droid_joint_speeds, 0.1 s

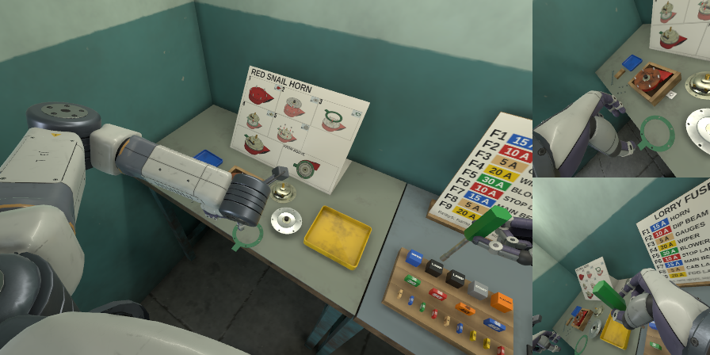R joints 57 87 -81 121 11 11 141, 474 -221 261, 8 95 -31, 100 -8 0, 11, tips 15 28 124, 15 64 125, 7 45 63, -10 43 56, -22 42 51. L joints 76 51 -103 133 46 -111 150, 404 253 116, 5 -1 -100, -41 -91 -1, 57, tips 15 -10 125, 24 -81 126, 6 -82 126, -10 -41 65, -21 -39 59. Torso joints 776. Base. Head 24 48. Camera 122 32 646, 61 27 -74, 41 -91 0

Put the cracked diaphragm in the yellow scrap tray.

[0.00, 0.00, 0.00, 0.00, 0.00, 0.00, 0.00, 1.00, 0.000, 0.000, 0.000, 0.000, 0.000, 0.000, 0.000, 0.000, 0.000, 0.000, 0.000, 0.000, 0.000, 0.000, 0.000, 0.21, 0.26, -0.11, -0.19, -0.23, 0.58, -0.92, 0.59, 0.000, -0.028, 0.000, -0.001, 0.044, 0.000, 0.000, 0.041, 0.000, 0.000, 0.000, 0.000, 0.000, 0.000, 0.000, -0.001, 0.000, 0.000, 0.00, 0.00, 0.00]
